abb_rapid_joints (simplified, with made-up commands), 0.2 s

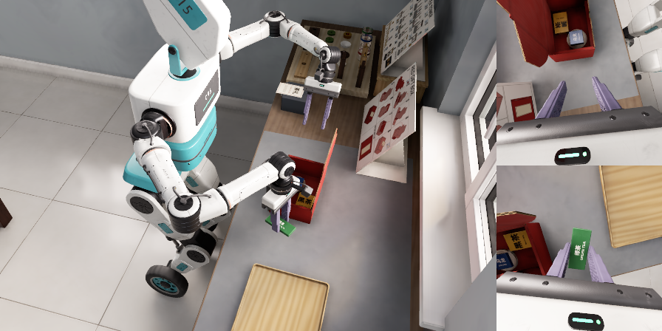R joints 91 48 -89 103 -93 92 -104, 479 -237 116, 7 -4 -100, -36 -93 1, 39. L joints 96 57 -92 95 -66 79 -55, 480 216 159, -1 -42 -91, -100 2 0, 60. Torso joints 292. Base. Camera 629 -1070 1298, -20 65 -74, 95 32 2
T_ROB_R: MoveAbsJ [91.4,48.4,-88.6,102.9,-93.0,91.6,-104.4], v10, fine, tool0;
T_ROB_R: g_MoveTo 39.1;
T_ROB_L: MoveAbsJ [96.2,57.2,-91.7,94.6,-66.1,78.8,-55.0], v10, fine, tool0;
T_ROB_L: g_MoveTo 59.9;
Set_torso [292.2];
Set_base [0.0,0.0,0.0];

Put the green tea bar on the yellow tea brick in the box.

T_ROB_R: MoveAbsJ [91.1,38.8,-88.1,99.0,-92.6,91.6,-106.6], v400, fine, tool0;
T_ROB_R: g_MoveTo 31.0;
T_ROB_L: MoveAbsJ [96.1,57.2,-91.6,94.6,-66.0,78.8,-55.0], v10, fine, tool0;
